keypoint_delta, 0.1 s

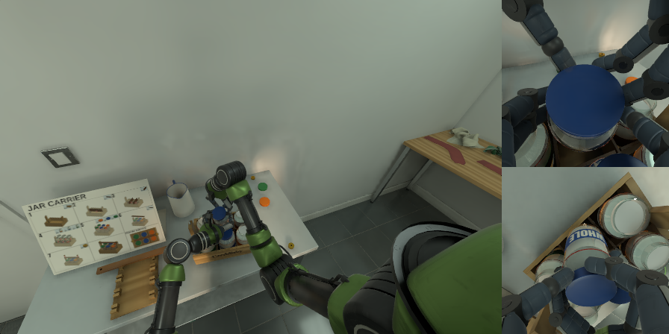R -123 626 465, 1 100 2, 91 0 -42, 25, tips 0 -20 142, 12 8 141, -12 35 147. L -125 665 451, 17 37 91, 98 -1 -18, 61, tips 0 39 145, 12 -37 145, -12 -41 146. Base. Head -20 41. Camera 808, 0 66 76, 100 0 0

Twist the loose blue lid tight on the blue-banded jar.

R499500497512501494486501507t500525489i500499500m500458484 L502500504483500503512500497t500473494i500521496m500525495 B500500500
